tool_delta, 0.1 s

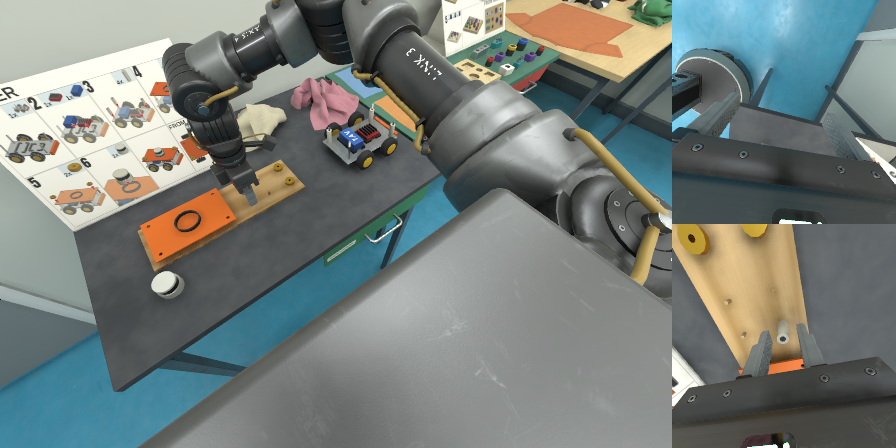R -216 499 401, 0 100 0, 60 0 -80, 34. L -558 362 21, 0 100 0, -65 0 76, 110. Base. Head -36 58. Camera 1324, 0 84 54, 100 0 0

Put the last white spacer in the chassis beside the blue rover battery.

R500500500500500500466 L500500500
